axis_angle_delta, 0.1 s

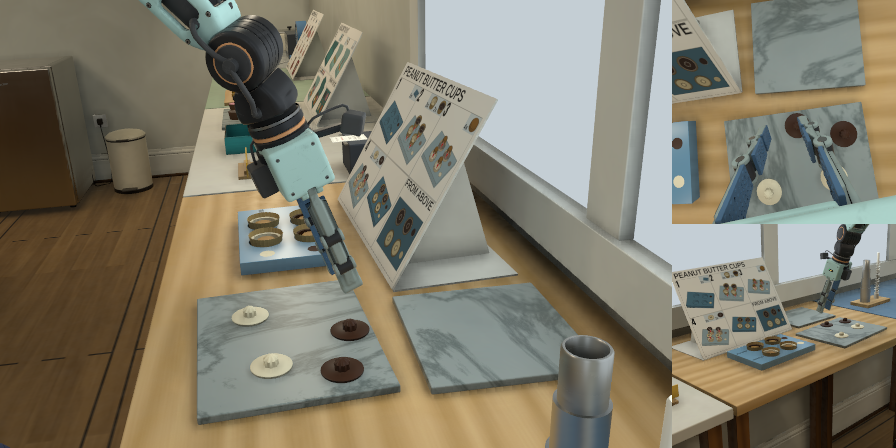R 507 -169 94, 32 -6 -94, -20 -98 -1, 45. Camera 149 -833 436, 44 82 -36, 87 -49 -5

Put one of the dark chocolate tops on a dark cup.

position: -0.1 -1.8 -0.3; rotation: -0.23 -0.07 -0.97 2.1
